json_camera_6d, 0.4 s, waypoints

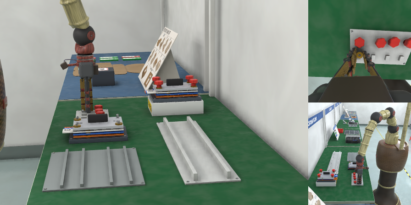R -257 18 1982, 2 98 22, 21 21 -96, 21. Base. Camera 1277, -2 -97 -22
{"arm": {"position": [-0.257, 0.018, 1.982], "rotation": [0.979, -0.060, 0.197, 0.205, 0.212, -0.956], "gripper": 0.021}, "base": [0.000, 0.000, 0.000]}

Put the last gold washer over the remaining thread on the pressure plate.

{"arm": {"position": [-0.256, -0.038, 1.961], "rotation": [0.979, -0.061, 0.197, 0.205, 0.211, -0.956], "gripper": 0.011}, "base": [0.000, 0.000, 0.000]}
